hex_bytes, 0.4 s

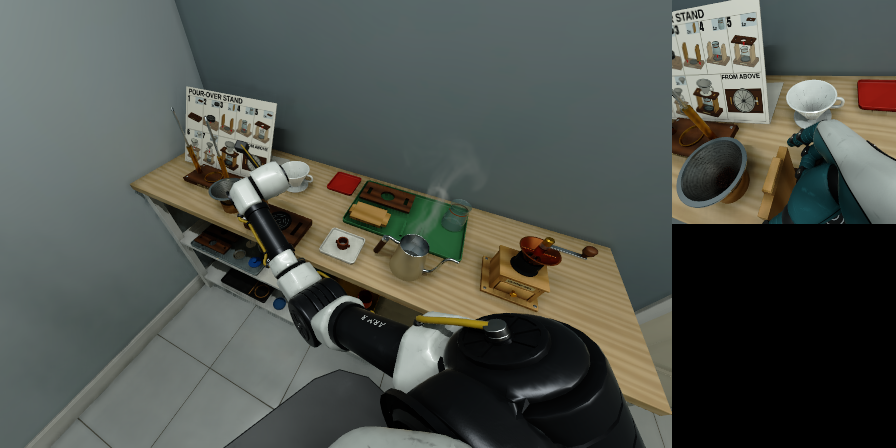R -235 493 606, -67 72 21, 43 14 89, 71, tips 15 -12 123, 15 105 124, 7 43 74, -10 40 66, -21 39 60. Base. Head -35 44. Camera 630, 2 73 69, 100 -3 0

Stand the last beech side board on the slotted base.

6A094C5727B961D7F542D800800800800800800800800800800800800800800800800800800800800
